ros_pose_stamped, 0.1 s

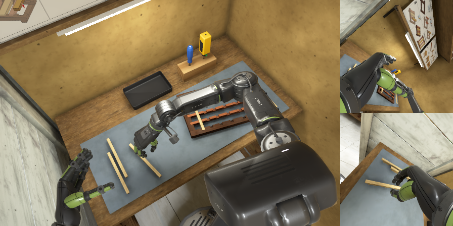R 453 -91 98, -5 5 -100, 46 89 2, 19, tips 15 30 124, 24 64 125, 7 64 125, -10 40 66, -21 39 59. L 387 107 479, -20 -98 8, -97 21 10, 96, tips 15 12 123, 21 -106 124, 4 -106 125, -13 -107 122, -28 -104 102. Base. Camera 95 140 1078, 35 -37 -86, -80 -60 -6
right_pose: {position: {x: 0.4525, y: -0.0905, z: 0.0975}, orientation: {x: -0.235, y: -0.971, z: -0.019, w: 0.030}}
right_gripper: {position: 0.0187}
right_thumb: {thumb_x: 0.0152, thumb_y: 0.0300, thumb_z: 0.1241}
right_index: {index_x: 0.0236, index_y: 0.0635, index_z: 0.1252}
right_middle: {middle_x: 0.0068, middle_y: 0.0638, middle_z: 0.1249}
right_ring: {ring_x: -0.0101, ring_y: 0.0400, ring_z: 0.0660}
right_little: {little_x: -0.0212, little_y: 0.0393, little_z: 0.0593}
left_pose: {position: {x: 0.3871, y: 0.1074, z: 0.4794}, orientation: {x: 0.452, y: -0.504, z: 0.436, w: 0.594}}
left_gripper: {position: 0.0960}
left_thumb: {thumb_x: 0.0150, thumb_y: 0.0120, thumb_z: 0.1231}
left_index: {index_x: 0.0211, index_y: -0.1057, index_z: 0.1242}
left_middle: {middle_x: 0.0040, middle_y: -0.1062, middle_z: 0.1253}
left_ring: {ring_x: -0.0126, ring_y: -0.1069, ring_z: 0.1215}
left_little: {little_x: -0.0282, little_y: -0.1044, little_z: 0.1022}
base: {forward: 0.0000, left: 0.0000, turn_left: 0.000}

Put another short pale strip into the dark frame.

right_pose: {position: {x: 0.4561, y: -0.0399, z: 0.0976}, orientation: {x: -0.222, y: -0.974, z: -0.020, w: 0.044}}
right_gripper: {position: 0.0189}
right_thumb: {thumb_x: 0.0155, thumb_y: 0.0301, thumb_z: 0.1241}
right_index: {index_x: 0.0235, index_y: 0.0636, index_z: 0.1252}
right_middle: {middle_x: 0.0068, middle_y: 0.0639, middle_z: 0.1249}
right_ring: {ring_x: -0.0104, ring_y: 0.0405, ring_z: 0.0656}
right_little: {little_x: -0.0213, little_y: 0.0397, little_z: 0.0590}
left_pose: {position: {x: 0.3871, y: 0.1079, z: 0.4792}, orientation: {x: 0.451, y: -0.504, z: 0.436, w: 0.593}}
base: {forward: -0.0001, left: 0.0000, turn_left: 0.000}
